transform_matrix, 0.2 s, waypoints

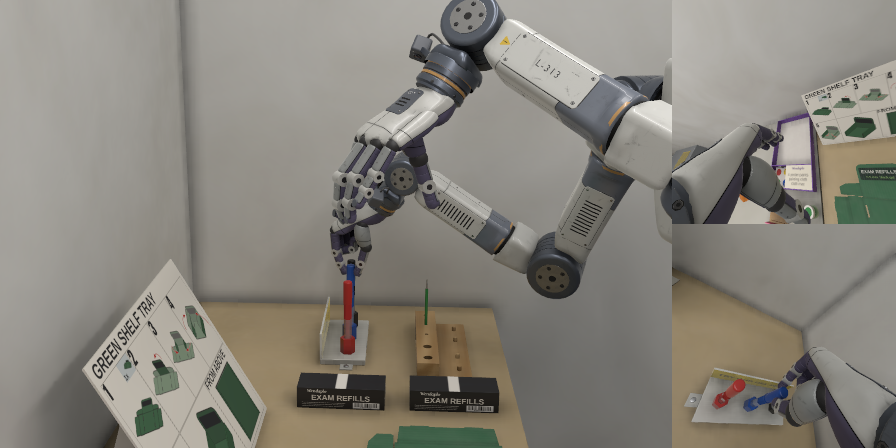R 400 -612 158, 0 0 -100, 67 -74 0, 4, tips 15 32 125, 16 59 126, 6 44 64, -10 42 58, -22 41 52. L 625 -8 452, 0 0 -100, -100 0 0, 96, tips 15 12 123, 21 -106 124, 4 -106 125, -13 -107 122, -28 -104 102. Base. Camera 1090 915 718, -38 -88 -27, -92 40 0
right matrix: 0.741 0.672 0.001 0.400 0.672 -0.741 -0.003 -0.612 -0.001 0.003 -1.000 0.158; gripper: 0.004; thumb: 0.015 0.032 0.125; index: 0.016 0.059 0.126; middle: 0.006 0.044 0.064; ring: -0.010 0.042 0.058; little: -0.022 0.041 0.052
left matrix: 0.000 -1.000 -0.001 0.625 -1.000 0.000 0.000 -0.008 0.000 0.001 -1.000 0.452; gripper: 0.096; thumb: 0.015 0.012 0.123; index: 0.021 -0.106 0.124; middle: 0.004 -0.106 0.125; ring: -0.013 -0.107 0.122; little: -0.028 -0.104 0.102
base: 0.000 0.000 0.000

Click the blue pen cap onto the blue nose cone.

right matrix: 0.744 0.668 0.002 0.400 0.668 -0.744 -0.007 -0.612 -0.003 0.006 -1.000 0.166; gripper: 0.001; thumb: 0.016 0.041 0.122; index: 0.017 0.051 0.123; ring: -0.010 0.041 0.058; little: -0.021 0.041 0.052
left matrix: 0.000 -1.000 -0.001 0.625 -1.000 0.000 0.000 -0.008 0.000 0.001 -1.000 0.451
